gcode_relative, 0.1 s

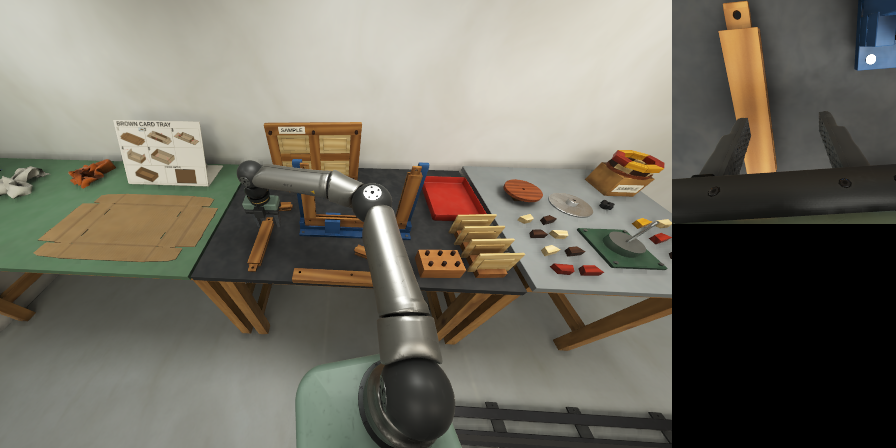R 609 292 105, 6 -1 -100, -20 -98 0, 63. Base. Head -9 47. Camera 11 137 706, 67 -11 -73, -16 -99 0

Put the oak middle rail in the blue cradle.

G91 G1 X-0.7 Y6.9 Z-0.4 A0.8 B3.9 C-0.5 S62.7
